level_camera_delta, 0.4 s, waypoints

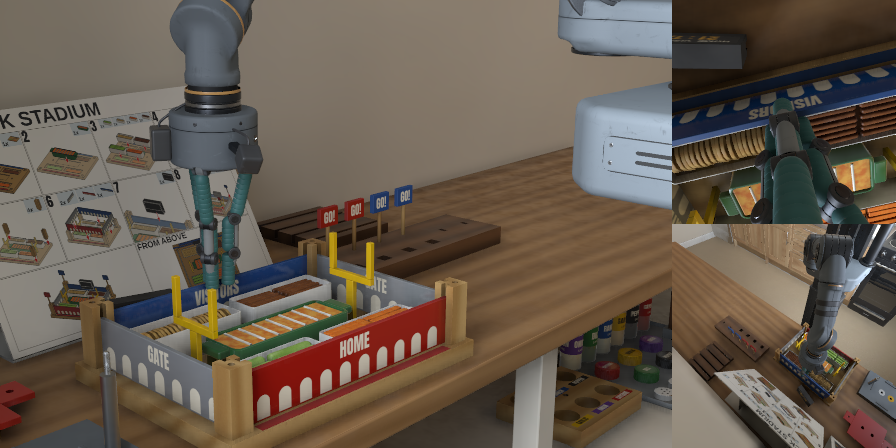R -143 373 1121, -2 100 2, 26 -1 96, 11. Base. Camera 456, 0 27 96, 100 0 0

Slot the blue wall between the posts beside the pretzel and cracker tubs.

R500500500500500500518
